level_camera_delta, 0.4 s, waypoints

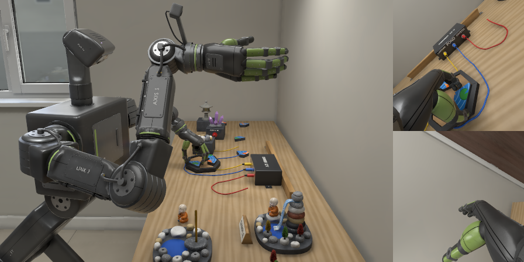R 149 43 825, 88 -15 44, 47 23 -85, 96, tips 15 -12 123, 21 106 124, 4 106 125, -13 107 122, -28 104 102. L -15 544 1463, 1 100 -1, -99 1 16, 52, tips 14 -13 124, 23 -80 125, 6 -81 126, -10 -40 60, -22 -40 54. Base. Camera 579, 0 27 96, 100 1 0

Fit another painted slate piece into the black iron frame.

R500500500500500500500 L530450490510520488500t500500500i500499500m500500500r500499504l500500504 B500500500
